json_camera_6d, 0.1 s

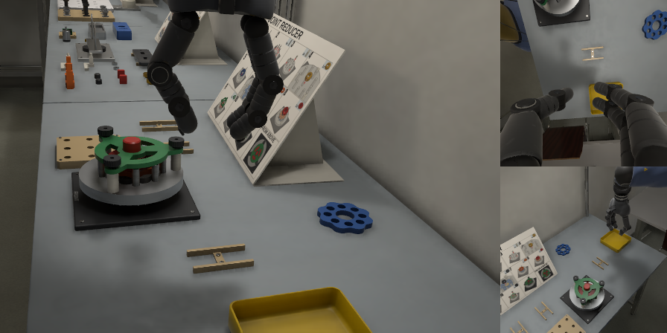R -41 -56 604, -9 91 40, 98 2 18, 35, tips 0 -30 177, 15 28 178, -15 28 178. Base. Camera 450, 8 -91 -41
{"arm": {"position": [-0.041, -0.056, 0.604], "rotation": [-0.156, -0.414, 0.897, 0.983, 0.021, 0.180], "gripper": 0.035, "thumb": [0.000, -0.030, 0.177], "index": [0.015, 0.028, 0.178], "middle": [-0.015, 0.028, 0.178]}, "base": [0.000, 0.000, 0.000]}

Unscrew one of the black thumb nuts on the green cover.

{"arm": {"position": [-0.041, -0.056, 0.604], "rotation": [-0.155, -0.416, 0.896, 0.984, 0.020, 0.179], "gripper": 0.035, "thumb": [0.000, -0.031, 0.177], "index": [0.015, 0.028, 0.178], "middle": [-0.015, 0.028, 0.178]}, "base": [-0.016, 0.054, 0.070]}
